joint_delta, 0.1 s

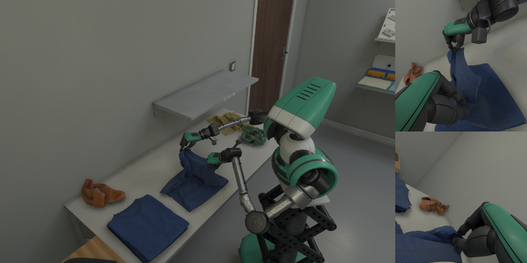R joints 29 71 -28 116 26 -32 44, 587 -288 199, 58 5 -82, 79 22 57, 0, tips 17 39 125, 16 54 126, 6 45 63, -10 43 56, -22 42 51. L joints 54 14 -54 118 37 -84 42, 408 -119 200, -3 -24 -97, -80 58 -12, 0, tips 14 -39 125, 16 -54 126, 6 -45 63, -10 -43 56, -22 -42 51. Torso joints 259. Base. Camera 553 1069 1170, -4 -85 -53, -100 6 -2

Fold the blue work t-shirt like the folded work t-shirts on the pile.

R476526515508499516518500t502529487i506470486m500500501r500500500l501500500 L502488491501490493510501t505470486i506530485m500500500r500500500l501501500 B506506501
